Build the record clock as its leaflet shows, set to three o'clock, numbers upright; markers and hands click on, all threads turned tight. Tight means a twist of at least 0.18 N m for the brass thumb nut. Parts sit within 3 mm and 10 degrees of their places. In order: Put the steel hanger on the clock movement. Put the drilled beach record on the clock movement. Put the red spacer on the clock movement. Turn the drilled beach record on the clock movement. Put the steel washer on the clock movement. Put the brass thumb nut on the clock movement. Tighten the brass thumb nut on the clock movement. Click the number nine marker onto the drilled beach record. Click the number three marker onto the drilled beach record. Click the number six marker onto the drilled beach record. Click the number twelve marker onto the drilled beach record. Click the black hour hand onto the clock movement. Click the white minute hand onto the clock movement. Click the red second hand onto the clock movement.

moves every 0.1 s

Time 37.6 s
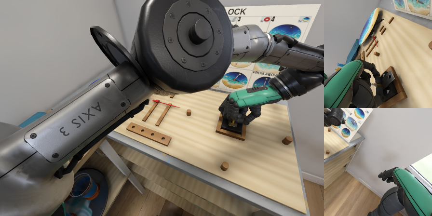C545 R624532236500600501538499592096t515488623i521606624m504606625r487607622l472604602e611556172 L543584312478594474591511460000t519466607i522447608m507455563r490458556l478458551e501517288 E523532

L500503500
L500502500t502489494
L500502500
L500502500
L500502500
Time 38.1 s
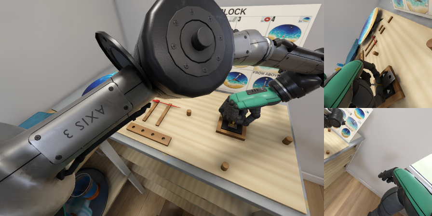C545 R624532236500600501538499592096t515488623i521606624m504606625r487607622l472604602e612556172 L544585312478594474591511460000t519466607i522447608m507455563r490458556l478458551e502518288 E523532

hold
hold
Lt501492496i498507496
Lt500497499i499502499
Lt500501500i501500500
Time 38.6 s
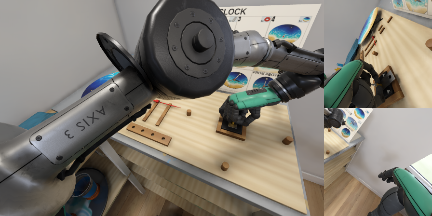C545 R624532236500600501538499592096t515488623i521606624m504606625r487607622l472604602e612556172 L544586312478594474591511460000t519466607i520446608m507455563r490458556l478458551e502519287 E523532

Lt500502500i502499500
Lt500502500i501498500
Lt500503500i501497500
Lt500505501i500491500m500501503r500501502l500501501
Lt499508500i498488500m500502507r500501504l501503503
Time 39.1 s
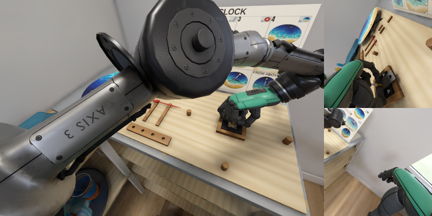C545 R624532236500600501538499592096t515488623i521606624m504606625r487607622l472604602e612556172 L544586312478594474591511460009t519471608i522439608m507455565r490458557l478459552e502519288 E523532

Lt498504499m500502507r500503505l501502505
Li497495500m500502505r500501506l500501503
Lm500501505l500500502
L500501501504500496500t500499500i498500500m499500505r500499503l500500502e494493506
L500501501509502492500i498500500m499499505r500500502e486485512
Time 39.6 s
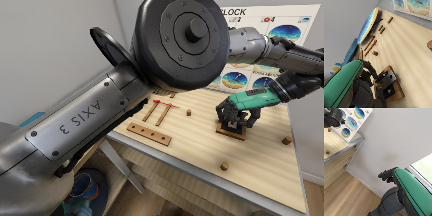C545 R624532236500600501538499592096t515488623i521606624m504606625r487607622l472604602e611556172 L544586312481596479591509460014t517474606i518432608m506458572r490460564l478461557e500517289 E523532

L500500500512503490500m500499506r500500502l501500502e481481513
L499499499512503489500m500498505e480481513
L500498498511503489500m500499501l501500502e480485512
L500497498509503490500m500500499e483490511
L500499499505502494500m500500498l500500501
